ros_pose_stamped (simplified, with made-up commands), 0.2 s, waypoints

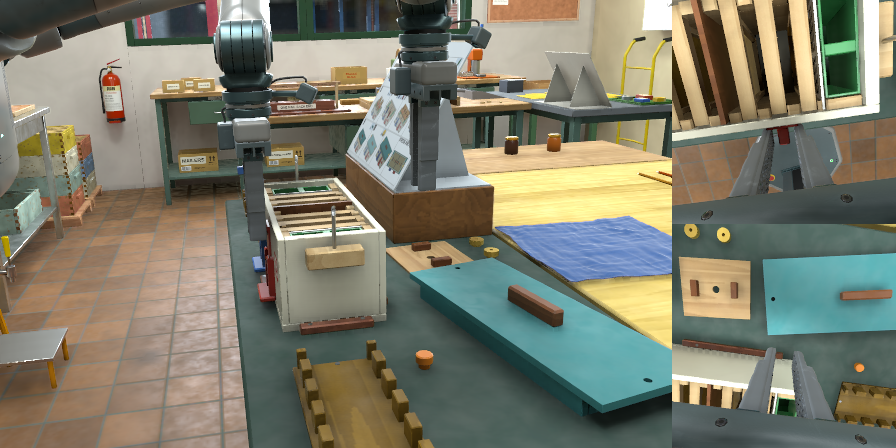R 673 -141 188, 0 0 -100, -16 -99 0, 22. L 445 -52 119, 0 0 -100, -16 -99 0, 27. Base. Camera 253 -933 393, 32 90 -29, 94 -35 -3
right_pose: {position: {x: 0.6726, y: -0.1410, z: 0.1876}, orientation: {x: -0.997, y: 0.082, z: 0.001, w: 0.001}}
right_gripper: {position: 0.0223}
left_pose: {position: {x: 0.4453, y: -0.0517, z: 0.1193}, orientation: {x: 0.997, y: -0.080, z: 0.001, w: 0.001}}
left_gripper: {position: 0.0274}
base: {forward: 0.0000, left: 0.0000, turn_left: 0.000}

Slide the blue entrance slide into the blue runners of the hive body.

right_pose: {position: {x: 0.6725, y: -0.1409, z: 0.1878}, orientation: {x: -0.997, y: 0.082, z: -0.002, w: 0.001}}
left_pose: {position: {x: 0.4465, y: -0.0435, z: 0.1514}, orientation: {x: 0.997, y: -0.080, z: -0.001, w: -0.001}}
